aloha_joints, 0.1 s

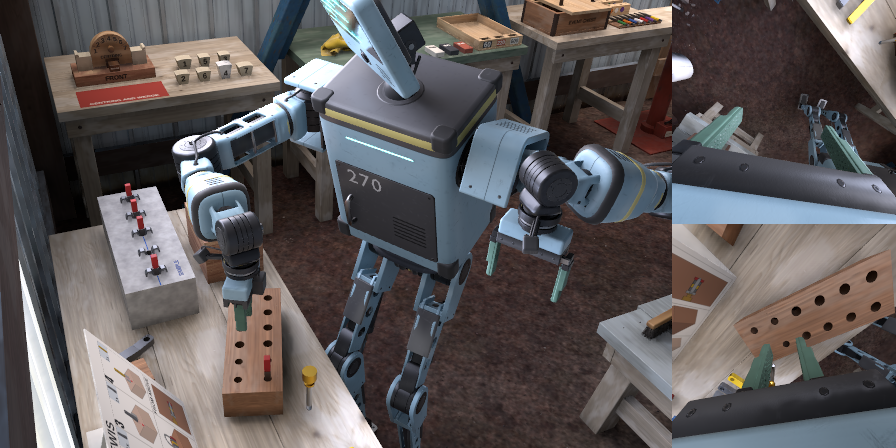R joints 100 18 -84 83 -97 93 -54, 518 -59 180, -1 0 -100, -88 -48 1, 34. L joints 33 101 10 128 -65 103 -139, 290 405 362, 0 0 -100, 0 -100 0, 110. Torso joints 474. Base. Camera 1240 649 1095, -68 -47 -56, -58 81 3
[0.572, 1.765, 0.182, 2.239, -1.134, 1.798, -2.431, 1.00, 1.749, 0.306, -1.466, 1.449, -1.695, 1.628, -0.936, 0.31, 0.474, 0.000, 0.000, 0.000]

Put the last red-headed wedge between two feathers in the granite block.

[0.573, 1.763, 0.181, 2.239, -1.134, 1.799, -2.431, 1.00, 1.748, 0.161, -1.480, 1.284, -1.710, 1.601, -1.059, 0.31, 0.474, 0.000, 0.000, 0.000]
